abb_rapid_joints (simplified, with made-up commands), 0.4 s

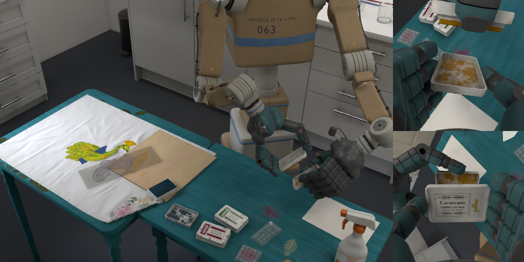R joints 34 13 95 44 -93 123, 633 -101 224, 36 55 -76, -6 -79 -60, 93, tips 0 -61 180, 43 57 184, 14 57 184, -14 57 184, -43 57 184. L joints 59 6 30 62 -84 -9, 670 -30 150, -5 -77 -64, -98 17 -13, 58, tips 0 44 180, 43 -40 183, 14 -40 183, -14 -40 183, -43 -40 183. Torso joints 530. Camera 1686 -539 1147, -79 11 -60, 14 99 -1
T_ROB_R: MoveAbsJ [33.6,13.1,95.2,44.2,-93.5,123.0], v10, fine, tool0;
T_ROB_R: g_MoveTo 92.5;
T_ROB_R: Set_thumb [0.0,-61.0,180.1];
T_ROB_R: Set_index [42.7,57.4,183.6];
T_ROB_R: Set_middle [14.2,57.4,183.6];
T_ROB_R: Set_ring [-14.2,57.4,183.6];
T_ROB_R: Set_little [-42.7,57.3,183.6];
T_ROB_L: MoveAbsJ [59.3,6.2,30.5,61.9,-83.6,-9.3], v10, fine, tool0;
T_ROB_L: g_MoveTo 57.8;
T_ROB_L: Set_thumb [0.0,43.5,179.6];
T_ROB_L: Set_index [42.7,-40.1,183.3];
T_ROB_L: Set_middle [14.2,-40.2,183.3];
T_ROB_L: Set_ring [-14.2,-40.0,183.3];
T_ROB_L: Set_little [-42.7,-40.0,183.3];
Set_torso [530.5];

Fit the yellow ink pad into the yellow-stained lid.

T_ROB_R: MoveAbsJ [33.4,11.6,93.8,42.1,-91.8,121.8], v40, fine, tool0;
T_ROB_R: g_MoveTo 77.6;
T_ROB_R: Set_thumb [0.0,-49.2,180.0];
T_ROB_R: Set_index [42.7,54.1,183.7];
T_ROB_R: Set_middle [14.2,52.4,183.6];
T_ROB_R: Set_ring [-14.2,52.4,183.6];
T_ROB_R: Set_little [-42.7,54.1,183.7];
T_ROB_L: MoveAbsJ [59.4,6.2,30.3,61.9,-83.6,-9.4], v10, fine, tool0;
T_ROB_L: g_MoveTo 43.1;
T_ROB_L: Set_thumb [0.0,20.4,174.2];
T_ROB_L: Set_index [42.7,-30.1,181.3];
T_ROB_L: Set_middle [14.2,-29.2,181.3];
T_ROB_L: Set_ring [-14.2,-30.1,181.3];
T_ROB_L: Set_little [-42.7,-30.1,181.3];
